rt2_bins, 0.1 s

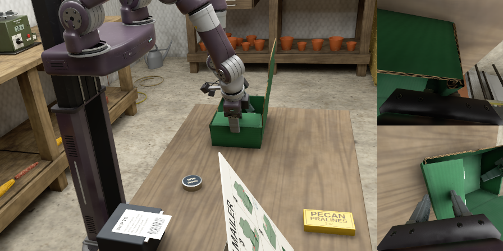R 492 -104 88, -2 37 -93, -3 93 37, 50. L 498 133 31, 54 4 -84, -1 100 4, 14. Base. Camera 715 -1188 640, -30 84 -45, 95 30 -8

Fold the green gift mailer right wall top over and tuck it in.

0 128 128 126 118 128 128 119 128 128 128 128 128 128 241 128 128 128
